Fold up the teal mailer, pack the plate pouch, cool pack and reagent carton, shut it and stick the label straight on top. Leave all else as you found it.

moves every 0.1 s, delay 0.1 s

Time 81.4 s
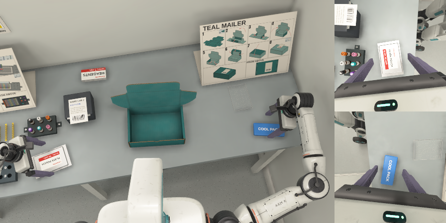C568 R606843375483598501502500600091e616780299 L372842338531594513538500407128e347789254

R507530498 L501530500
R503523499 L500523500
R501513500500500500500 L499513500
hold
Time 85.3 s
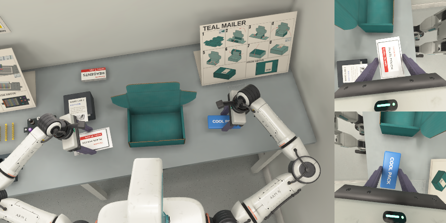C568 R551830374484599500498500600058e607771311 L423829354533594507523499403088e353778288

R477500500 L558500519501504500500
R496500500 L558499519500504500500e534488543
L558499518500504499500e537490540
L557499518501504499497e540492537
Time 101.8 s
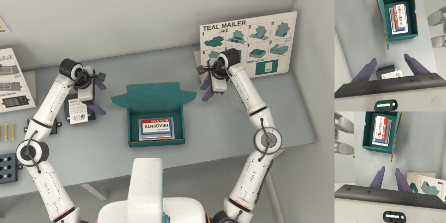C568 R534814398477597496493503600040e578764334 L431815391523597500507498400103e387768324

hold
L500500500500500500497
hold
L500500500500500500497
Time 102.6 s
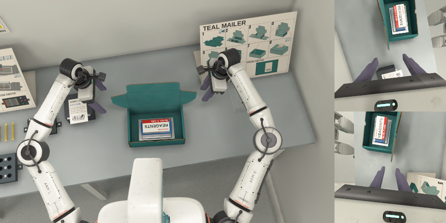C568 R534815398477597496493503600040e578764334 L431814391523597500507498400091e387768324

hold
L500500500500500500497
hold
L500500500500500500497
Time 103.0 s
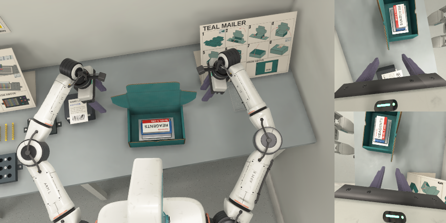C568 R534815398477597496493503600040e578764334 L431814391523597500507498400085e387768324

hold
L500500500500500500497
hold
L500500500500500500497
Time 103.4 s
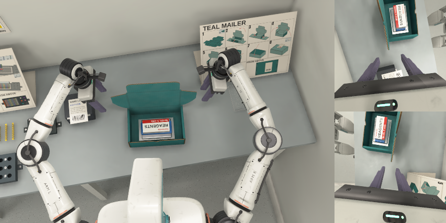C568 R534815398477597496493503600040e578764334 L431814391523597500507498400079e387768324

hold
L500500500500500500497
hold
L500500500500500500497
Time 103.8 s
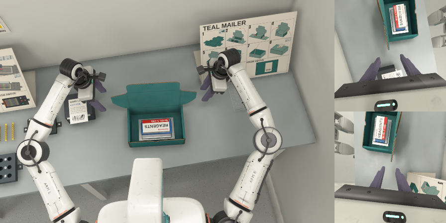C568 R534815398477597496493503600040e578764334 L431815391523597500507498400073e387768324

hold
L500500500500500500497
hold
L500500500500500500497
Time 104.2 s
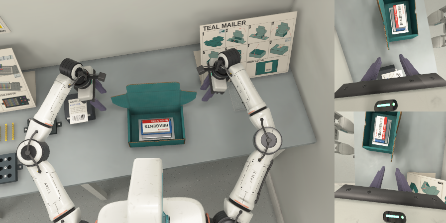C568 R534815398477597496493503600040e578764334 L431815391523597500507498400067e387768324

hold
L500500500500500500497
hold
L500500500500500500497
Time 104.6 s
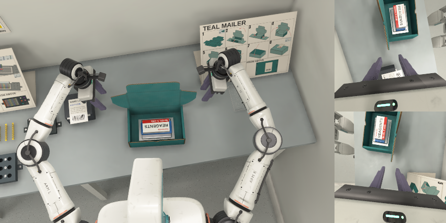C568 R534815398477597496493503600040e578764334 L431815391523597500507498400061e387768324

hold
L500500500500500500497
hold
L500500500500500500497
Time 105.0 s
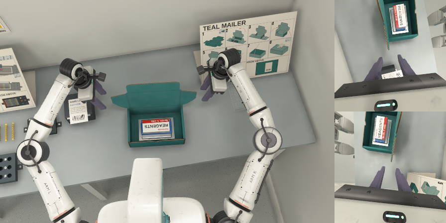C568 R534815398477597496493503600040e578764334 L431814391523597500507498400055e387768324

hold
L500500500500500500497
hold
L500500500500500500497
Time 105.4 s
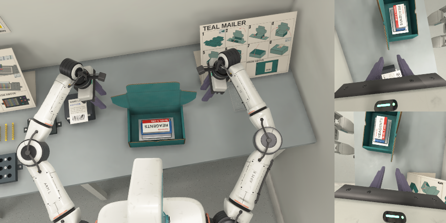C568 R534815398477597496493503600040e578764334 L431814391523597500507498400049e387768324

hold
L500500500500500500497
hold
R496503500 L504503500500500500496
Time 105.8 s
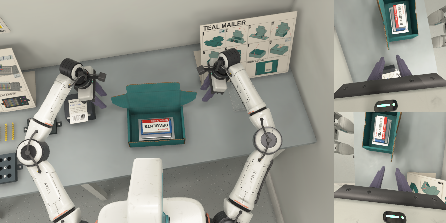C568 R534815398477597496493503600040e578764334 L431815391523597500507498400043e387768324

R487508500501500500500 L512508500
R481512499502499500480 L518512501500499500480
R481514498 L520514501
R486511499500500500460 L515512501500500500480
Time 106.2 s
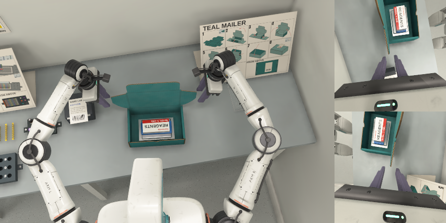C568 R529818398478597497492502600040e577765334 L436817391523597500508498400020e388769325

R493505500 L507506500
R498501500
hold
R500500498500505500500 L502502498500496500500
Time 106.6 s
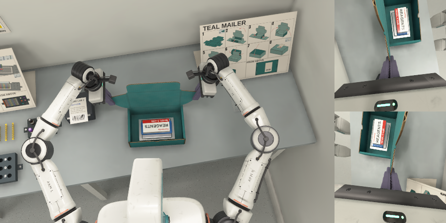C568 R525820398478597497492501600002e576766335 L439820392523597500508499400002e390770326

R500500493500514500500e513494491 L502501493500487500500e488495492
R498500487500523500500e519490486 L504501487500477500500
R496500482500532500500 L507501482500468501500
R493500480500537500500 L511501480500462500500
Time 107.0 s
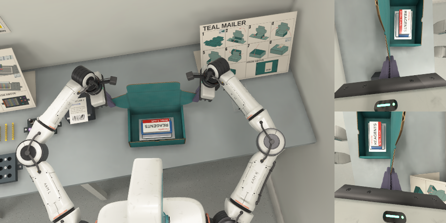C568 R525820394478597504518500598002e584763329 L440820388521597507533499405002e383767321

R489500479500540500500 L514501481500460500500
R486500480500541500500 L517502483500459500500
R483501482500540500500 L518502485501460500500
R482502484502538501500e491480495 L519503486503462500500e511482499
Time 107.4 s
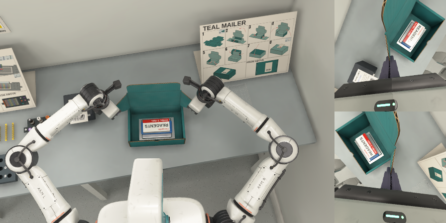C568 R521821385484597517572499570002e588757324 L446820380513597519581500441002e381762318

R481504486505535502500 L519505488506463499500e514481500
R482506487508532503500 L518507489509466498500e514483501
R483509487512528504500 L517510491512471498500
R486511489514523505500 L514512491515476497500
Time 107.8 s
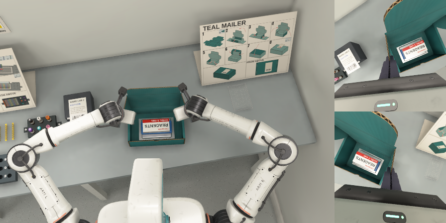C568 R514822380493595532596498529002e584750322 L453822375503595532599502485002e385756318

R489512490516517505500 L510513492516482498500
R493513492516512505500 L507513493517488499500
R497514493517505504500 L503514493517494500500
R501515494516500501500 L500514494517499502500
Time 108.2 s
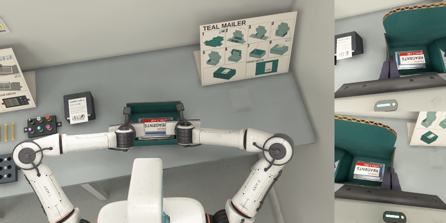C568 R510827376498583556600501502002e580744321 L458827372495583555599497513002e390752319

R503514494515497499500 L498513496515503504500
R502511496512496499518 L497510497512504504500e510500505
R500507498 Le507499502
hold
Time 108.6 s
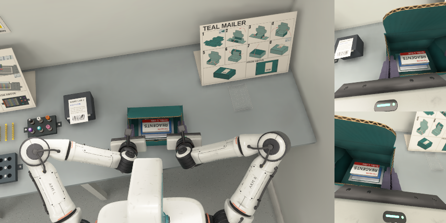C568 R511832373496567574600501505002e577747325 L458832369495567574600498509002e394753322

hold
R500502499
hold
R501499494498499500500e502496496
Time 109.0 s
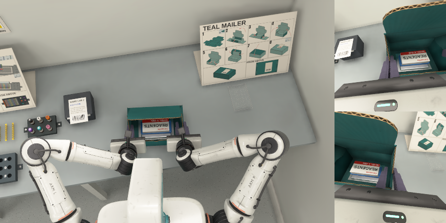C568 R511833373495567574600501506020e577747325 L458833369495567574600498509002e394753322

R501499481495498499500e503491492
R505499473492499499500e510491487
R510496476489499501500e523495480
R520493486488500505500e541500468
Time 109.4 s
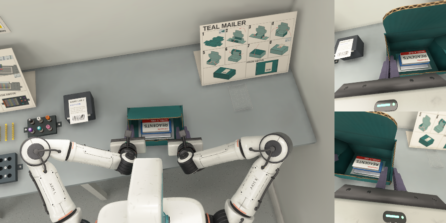C568 R512833366495572569600500507020e579745322 L458833369495568574600498509002e394753322

R532490496488500510500e561515453
R538487501489497512507
R527478504494486505500e554541456
R513469505500473494514e532536476
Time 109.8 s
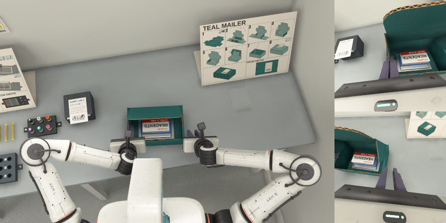C568 R524828363484582555599514508020e603752303 L458833369495567574600498509002e394753322

R507465506504467489500
R506465507505465488510
R504464511505465488500
R501464517505465488513
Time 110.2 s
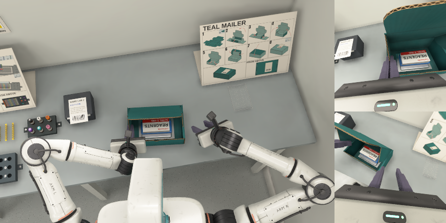C568 R528814365470583547586503551044e613763295 L458833369495568574600498509002e394753322

R495464526505465489500
R490463535505466489512
R482464538505467489500e463473537
R473467536505469490504e456474539
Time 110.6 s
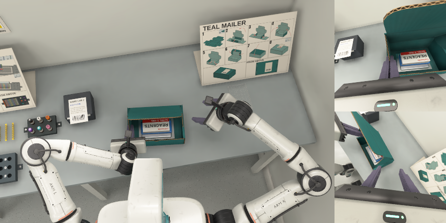C568 R527797376462586535548486586069e606756303 L458833369495568574600498509002e394753322

R460477525504476492500e455480535
R449488512503484495500e457484528
R443494503503490497500e460486521
R441498498502493498503e461488517
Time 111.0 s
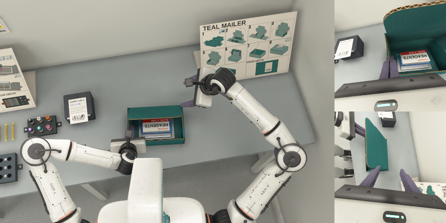C568 R506787386462589524509478597073e582745321 L458833369495567574600499509002e394753322

R443504493502495499500
R447510487501497499500
R467516479498498498500
R488522472495498496500
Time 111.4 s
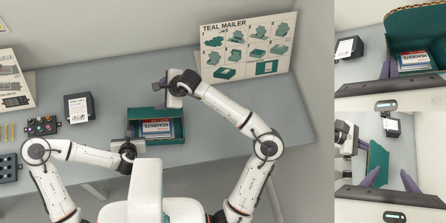C568 R485789383463590523502477597076e570743325 L458833369495567574600499509002e394753322

R499526477491497494500
R500529485487495490500
R499533488484495486500 L500500501
R500535488484496483487e456509516
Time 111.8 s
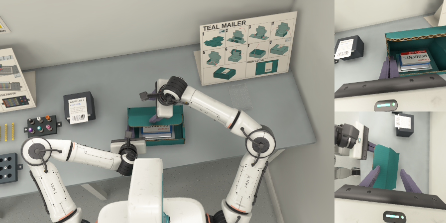C568 R481800373474596506495492600076e560745330 L458833369495567574600498509002e395753322

R505532492483497481500e451512515
R510528498484498481476 L499499501499499501500
R510521503497499488500
R507516505512500496489 L500499501
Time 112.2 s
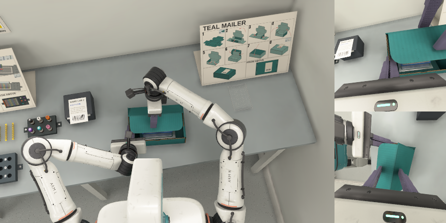C568 R482810371497599485492515599054e544749335 L458833369494567574600499509002e395753322

R505513505517500500500
R505512504515500500490
R504511504511501500500
R504510502508501500500
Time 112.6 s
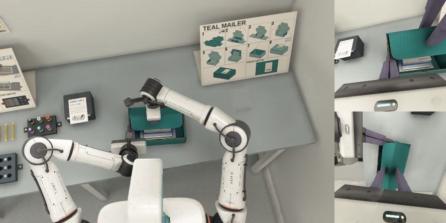C568 R483813373499600506492493599036e549744331 L458833369494566575600499508002e396753323

hold
R504508501500500499500
hold
hold
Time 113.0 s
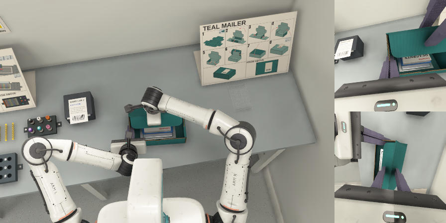C568 R483813374498599515493485599035e551742329 L458833369495567574600499508002e395753322

R502505500
R501502500 L499498501500499500518
hold
R501501499
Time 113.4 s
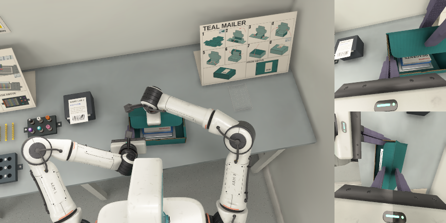C568 R483813374498599514493486599036e551742330 L458833369495567574600499508002e395753322

hold
hold
hold
L501501498499500500500
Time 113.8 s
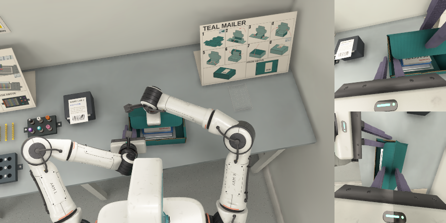C568 R483813373499599514493486599036e551742330 L458832369494567574600499509020e395753322

L503501487496501500500
L503500477492502500500
L497498476490501498500
R501502500501500500493 L489495481489501495500e471495479
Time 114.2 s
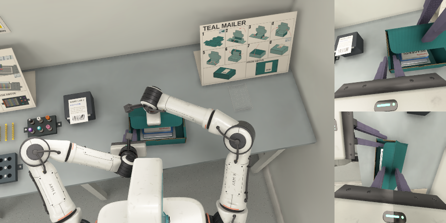C568 R483813373499599514493486599036e551742330 L458832362496574568600499508020e392752320

R501505498505500500500 L474491488489501491500e447500462
R502509495509500500492e506489491 L462488494489501487503e428515447
R502514493514501500500 L460490499493507495500e441520452
R502519489520501501500 L464494505499516512506e471510470
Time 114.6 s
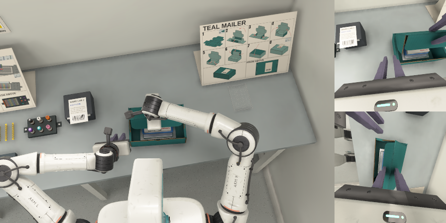C568 R483816372498597524493476597030e553740327 L446828358508582557599486506020e373754306

R502522488523500501500 L467498509503522524500
R502522488521500501500 L467498510505523528500
R501520490518500501500 L466498509505524528500
R501518492516500501500 L466498509505524527505
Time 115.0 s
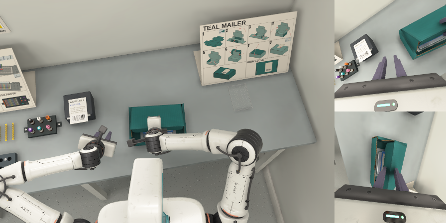C568 R484824367496584555494445583030e551730319 L431827361499581559595520474026e364757296

R501514494502500500500 L466498509505523527500e488505482
R500509496481500498517 L467498509505523527503e486513483
R500505496469500498500 L468498509505524527500e483525481
R500506492467500499534 L467499510504524527500e481530477
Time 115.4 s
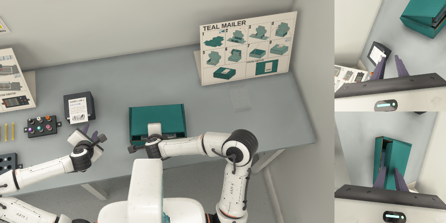C568 R484829364498590543493457590030e550732321 L415826365490573568559559445034e356765286

R500508487471500499500 L470505512504523527500e484532481
R500510486477500499524 L476514515504522528500e490527490
R500513488483500500500 L484515512503516521500e496517496
R500515491488500500500 L494507506501507510503e497508499
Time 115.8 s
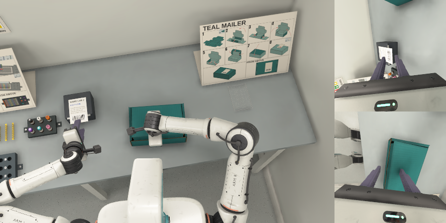C568 R485833359500599512493488599071e553741328 L405830370486565574517576437034e351774280

R500514495493500500500 L499500501e500501501
R500515497
R500512499
R500507499499500500500 L500500500500500500503
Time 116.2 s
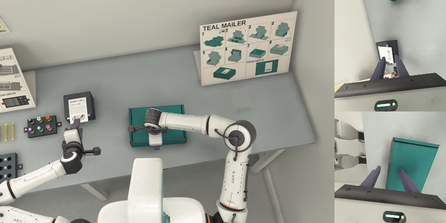C568 R485838358500600505493495600071e552746332 L404830371485564575512577437036e351776280

R500497499
R500481499
R508468507498500504500
R521466518498500510500
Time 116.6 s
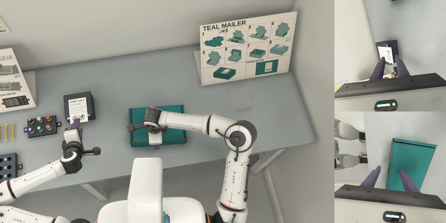C568 R486831359498600504493496600071e556744331 L404830371486564575512577437037e351776280

R533476529497500516500 L501500500
R542488536497500519500
R544496538497500519500e555531492
R540498535497499518500e543530491
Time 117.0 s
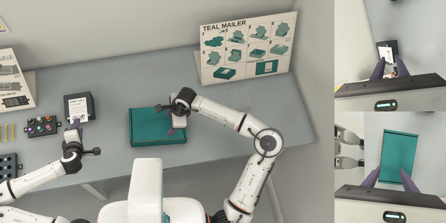C568 R500824371475597500493499600071e575751329 L404830371486564575512577437037e351776280

R530499526498499514500
R519500516499500508500
R508500507500500503500 L500500500
R502499502
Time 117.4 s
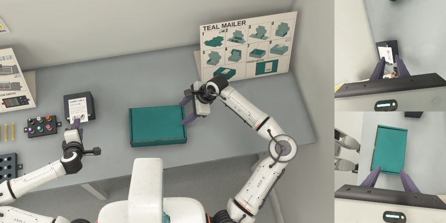C568 R512824381458591496492500600071e589762326 L404830371486564575512577437037e351776280

hold
hold
hold
hold
L497509512
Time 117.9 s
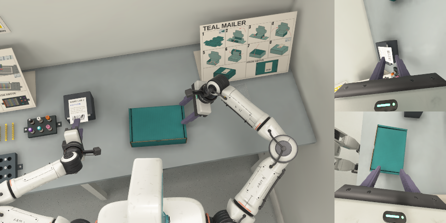C568 R512824381458591497492500600071e589762326 L404830371485564575512577437037e351776280

L494518523
L494517524
L496510517e501507508
L498498509e499505502
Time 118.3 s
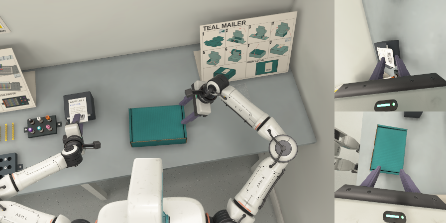C568 R512824381458591497492500600071e589762326 L402836380485564575512577437037e352777285

L499489503500501499463e500498497
L500490501e500498497
L500497500500500500500e500499499
Le500499500
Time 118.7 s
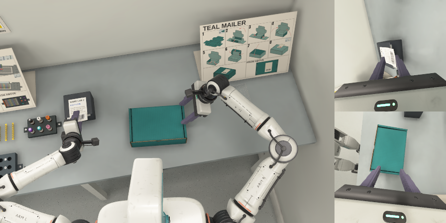C568 R512824381458591497492500600071e589762326 L401833381486565575512576437037e352777285

hold
hold
hold
hold
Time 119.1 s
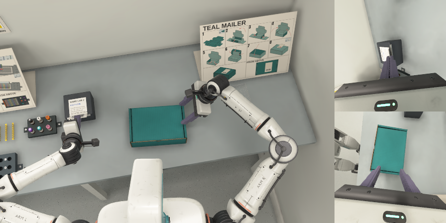C568 R512823381458591497492500600071e589762326 L402833380486564575512576437000e352777284

L500501503
L499495504
L499487506
L498479510
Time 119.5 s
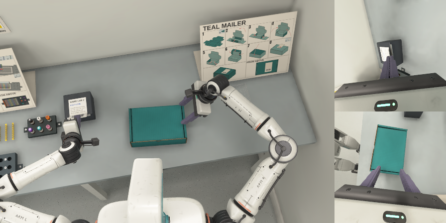C568 R512824381458591497492500600071e589762326 L401830381486565575512576436000e352776284

L498478511
L499476510
L501473508
L511467499501501500500
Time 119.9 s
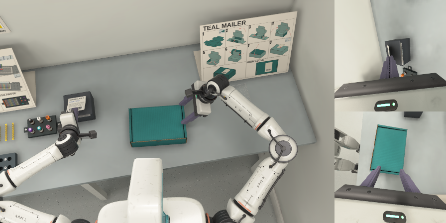C568 R512824381458591497492500600071e589762326 L401820385486565575512576436000e353773286

L526463491
R500500500 L544475488500502501500e518472522
L558492490e528469536
L563501492500502500500e537472542
